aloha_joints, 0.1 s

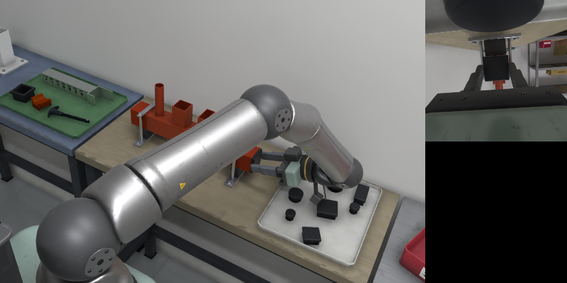R joints 16 75 -13 65 71 97 33, 625 -44 72, 0 95 -32, -100 0 0, 48. Torso joints 540. Base. Camera -269 -363 882, 69 36 -63, 50 -86 6
[0.288, 1.316, -0.227, 1.136, 1.239, 1.684, 0.582, 0.44, 0.540, 0.000, 0.000, 0.000]

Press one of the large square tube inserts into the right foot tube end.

[0.296, 1.328, -0.222, 1.118, 1.237, 1.704, 0.587, 0.59, 0.540, 0.000, 0.000, -0.001]
